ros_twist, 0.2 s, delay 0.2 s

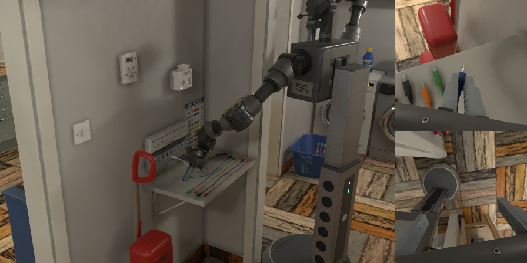R 279 -251 666, 0 0 -100, 34 -94 0, 110. L 352 665 66, 15 55 -82, 96 -28 -2, 11. Base. Camera -1027 1898 966, 68 -65 -34, -69 -73 0

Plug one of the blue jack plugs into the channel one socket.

right_twist: {linear: {x: 0.000, y: 0.000, z: 0.000}, angular: {x: 0.00, y: 0.00, z: 0.00}}
right_gripper: {position: 0.110}
left_twist: {linear: {x: 0.053, y: 0.033, z: 0.083}, angular: {x: -0.14, y: 0.04, z: -0.73}}
left_gripper: {position: 0.000}
cmd_vel: {linear: {x: 0.000, y: 0.000}, angular: {z: 0.00}}
